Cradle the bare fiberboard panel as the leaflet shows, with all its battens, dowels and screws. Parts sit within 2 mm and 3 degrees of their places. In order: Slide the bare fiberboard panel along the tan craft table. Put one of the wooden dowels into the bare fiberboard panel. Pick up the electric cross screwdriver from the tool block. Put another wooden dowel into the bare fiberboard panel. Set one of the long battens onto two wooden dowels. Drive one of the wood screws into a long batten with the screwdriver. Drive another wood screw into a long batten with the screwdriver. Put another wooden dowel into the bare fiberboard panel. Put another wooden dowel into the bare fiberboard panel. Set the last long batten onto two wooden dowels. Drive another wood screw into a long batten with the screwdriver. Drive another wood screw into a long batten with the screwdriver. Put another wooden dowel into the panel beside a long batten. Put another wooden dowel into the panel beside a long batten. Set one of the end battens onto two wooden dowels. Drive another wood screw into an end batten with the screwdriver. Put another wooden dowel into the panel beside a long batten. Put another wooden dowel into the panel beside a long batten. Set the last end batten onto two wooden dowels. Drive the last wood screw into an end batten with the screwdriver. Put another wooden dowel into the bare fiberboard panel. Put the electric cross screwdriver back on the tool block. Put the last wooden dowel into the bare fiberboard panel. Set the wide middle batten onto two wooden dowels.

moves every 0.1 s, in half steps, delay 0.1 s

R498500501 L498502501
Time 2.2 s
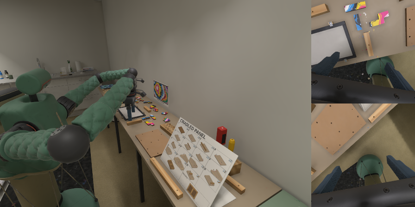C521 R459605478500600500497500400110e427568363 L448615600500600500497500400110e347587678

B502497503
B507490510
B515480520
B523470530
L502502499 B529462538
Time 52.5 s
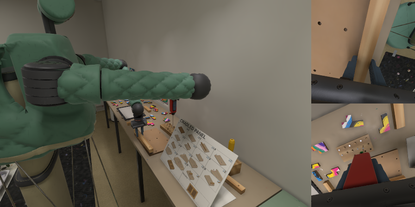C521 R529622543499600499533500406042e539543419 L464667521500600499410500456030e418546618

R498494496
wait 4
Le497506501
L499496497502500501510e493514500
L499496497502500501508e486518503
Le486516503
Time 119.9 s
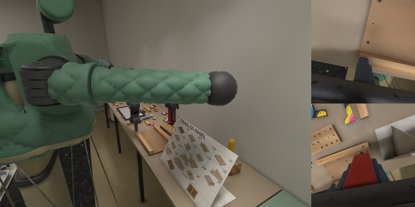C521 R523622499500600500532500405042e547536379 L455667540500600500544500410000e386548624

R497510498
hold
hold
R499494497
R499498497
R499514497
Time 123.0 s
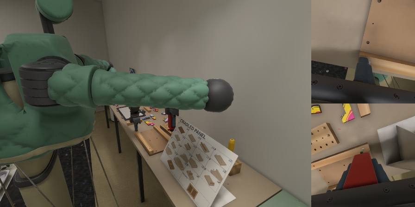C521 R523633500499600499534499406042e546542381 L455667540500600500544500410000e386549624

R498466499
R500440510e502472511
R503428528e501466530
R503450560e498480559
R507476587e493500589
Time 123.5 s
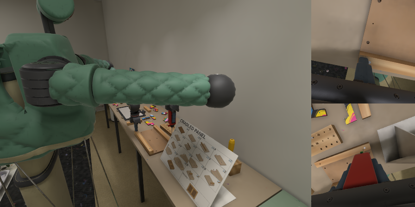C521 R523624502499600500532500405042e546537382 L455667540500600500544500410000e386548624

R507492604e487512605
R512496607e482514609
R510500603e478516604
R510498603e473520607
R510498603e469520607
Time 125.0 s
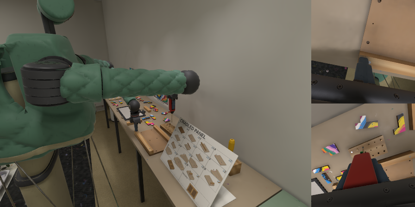C521 R529626559499600500532500405042e532543435 L455667540500600500544500410000e386549624

R498518499
R497524498
R497520498
R497516498
R498510499
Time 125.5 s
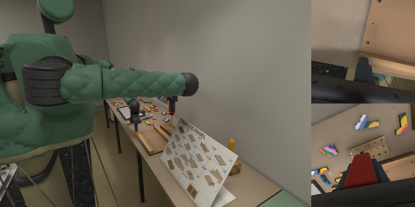C521 R529631560499600500532500405042e531546436 L455667540500600500544500410000e386549624

R498506499
R498506496
hold
R499508497
hold
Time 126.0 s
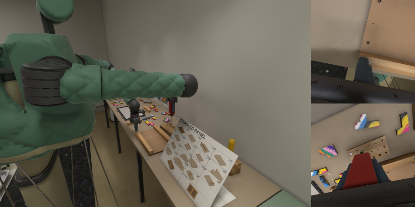C521 R529632560500600500532500405042e531547436 L455667540500600500544500410000e386549624

hold
hold
R498502496
R498498496500500500500
R499490497
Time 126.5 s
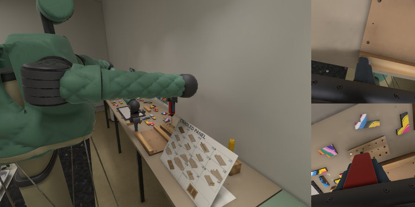C521 R529633560500600500533500405042e531547436 L455667540500600500544500410000e386549624

R499470497e496488509
R499448497e499478509
R498438496e500474507
R495446497e498482511
R498466496
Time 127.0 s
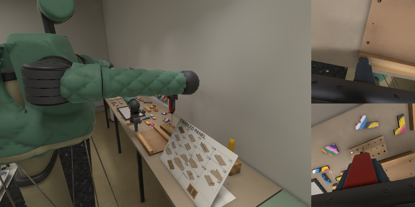C521 R529625560500600500533500405042e532543435 L455667540500600500544500410000e386549624

R499484497
hold
hold
R491478496
R479462495
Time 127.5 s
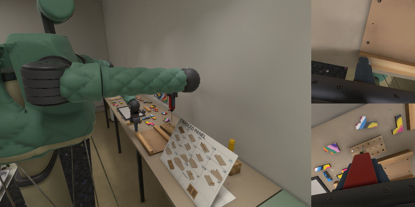C521 R529622560499600499533500405042e532541435 L455667540500600500544500410000e386549624

R450464492
R422480491e495494511
R404490488e493500514
R404492488e492504516
R405494487e490510518
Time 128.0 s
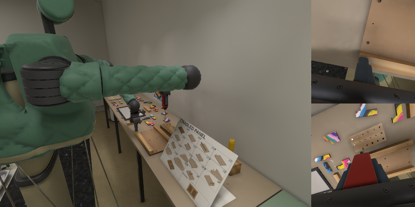C521 R512616558500600500533500405042e533537435 L455667540500600500544500410000e386549624

R414498488e490506518
R436504491
R458512494
R482510495
hold
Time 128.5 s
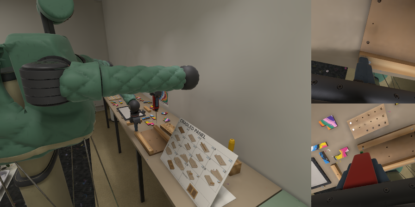C521 R496618556500600500533500405042e532538437 L455667540500600500544500410000e386549624

R499496497
hold
R498498499
R498512499
R497526498
R498530496
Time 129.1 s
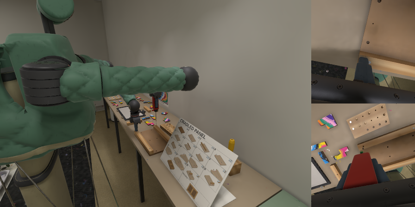C521 R495621556499600499533500406042e531539437 L455667540500600500544500410000e386549624

R499522497
R499508497
hold
hold
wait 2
R499512497
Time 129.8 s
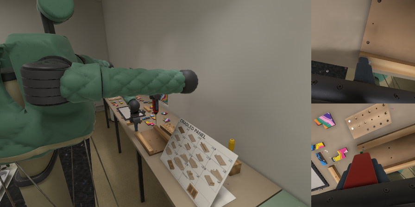C521 R495625556500600500533500405042e531543437 L455667540500600500544500410000e386549624

R499530497e492522509
R498534496e490524510
R497526498e492518509
R497516498
R499512497
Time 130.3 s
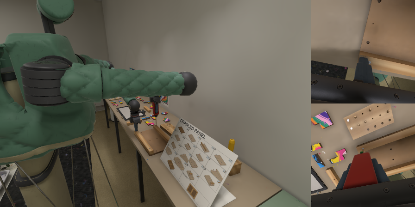C521 R495632556499600500533500405042e530546438 L455667540500600500544500410000e386549624

R499514497
R499516497
hold
R499516497
R499518497
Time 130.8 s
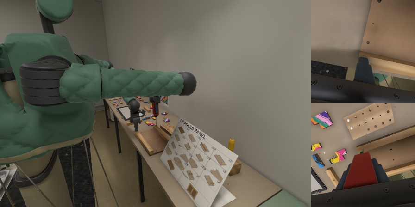C521 R495632556500600499533499406042e530546439 L455667540500600500544500410000e386549624

hold
R498518496
R498518496
R498518496
R499518497
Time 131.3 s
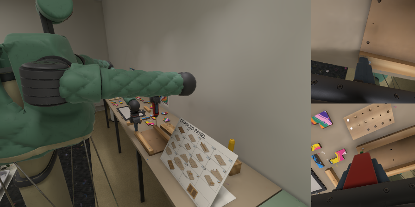C521 R495632556500600499533499406042e530546439 L455667540500600500544500410000e386549624

R499518497
R498518496
R498518496
hold
hold
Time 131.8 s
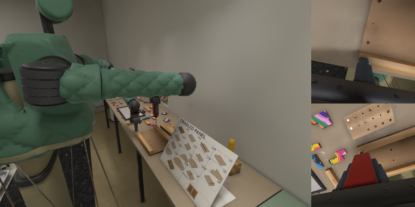C521 R495633556500600499533499406042e530546439 L455667540500600500544500410000e386549624

hold
hold
hold
hold
hold
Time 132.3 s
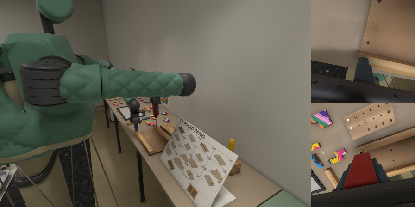C521 R495633556500600499534499406042e530547439 L455667540500600500544500410000e386549624

R498490496
R499466494
R499438480
R498424460e520458470
R499442427e529468447
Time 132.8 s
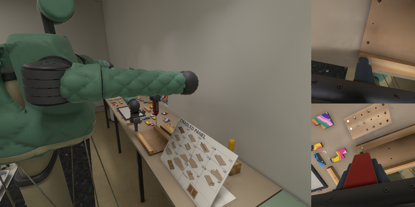C521 R496626554500600500533500405042e531544437 L455667540500600499544499410000e386549624

R500464401e534482424
R499484384e535490413
R500488382e532492410 L497506498
R500488382e528490408 L497486498
R499488381e525490406 L501464498500500500520
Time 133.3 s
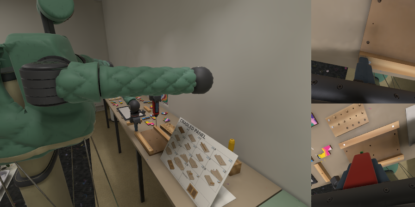C521 R496619529500600500533500405042e540537416 L455667540500600500544500410000e386549624

R498486382e521492405 L521448497
R496488384e517494403 L548452494
R499490405e511496423 L579470491
R501494431e506494448 L603488490
R500498464 L612500491
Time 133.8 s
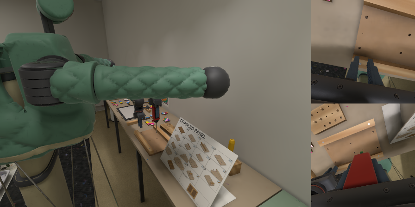C521 R496617502500600500533500405042e546533391 L467658539500600500544500410020e390545624

L614498493
L611498493e595512475
L608496491e593506474
L609496489e596504469
L610496488
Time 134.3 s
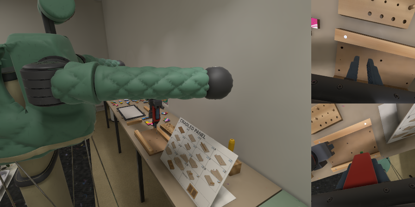C521 R496617500500600499533500405042e546533388 L495658538500600500544500410020e413547619

L613496490
R498496496 L612498491
L609500492e588510456
L600500491
L575510493
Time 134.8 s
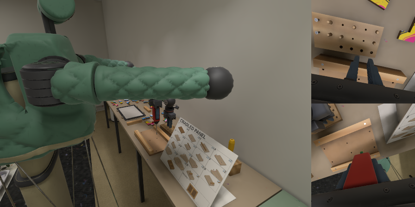C521 R496617499499600500533500405042e546533388 L524658537499600500544500410020e434549611

L544520496
L516518498
hold
hold
hold
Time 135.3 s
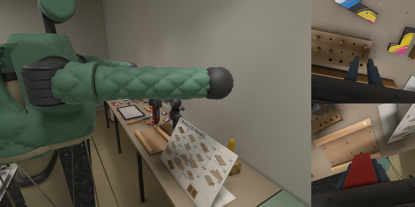C521 R496617499500600500533500405042e546532388 L533661536500600500544500410020e442551606

hold
hold
R499498497
R499498497
hold
hold
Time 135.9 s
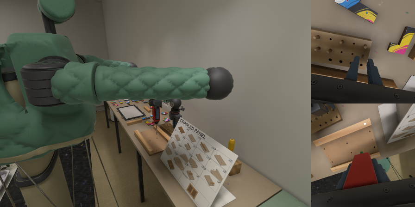C521 R496617499499600500533500405042e546533388 L533661536500600500544500410020e442551606

L498510496
L499524497
L498532496
L498526499
L498516499
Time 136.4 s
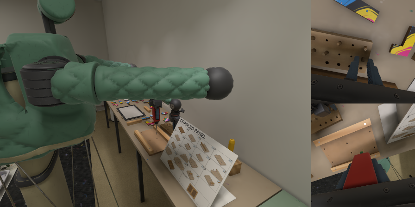C521 R496617499500600500533500405042e546533388 L533667536500600500544500410020e443554605

hold
hold
L497496498500500500480
Le513500492
hold
hold
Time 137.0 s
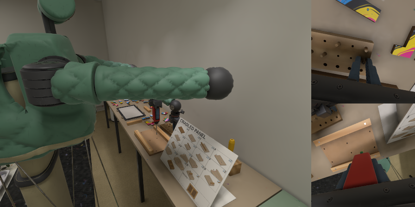C521 R496617499500600500533500405042e546533388 L533668536500600500544500410007e443555605

hold
hold
L499472497
L494452498
L473444501
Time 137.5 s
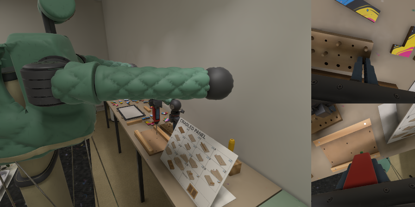C521 R497617499499600500533500405042e546533388 L533665536500600500544500410006e443554605

L442460504
L412478508e447488532
L393496512e436494534
L385504514e430500532
L386506512e429500529
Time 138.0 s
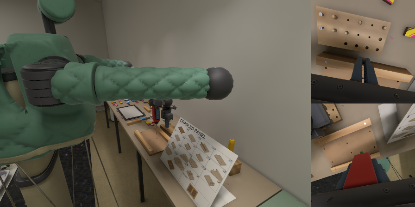C521 R496617499500600500533500405042e546533388 L514659538500600500544499410006e430549613

L383508512e425500529
L385506509e424500526
L384504511e422500522
L383504512e418496522
L386506512
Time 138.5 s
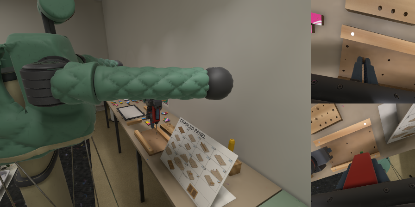C521 R496617499499600500533500405042e546533387 L485661542500600500544500410006e408548621

L391508511
L420516508
L449524504
L480520501
L494508498
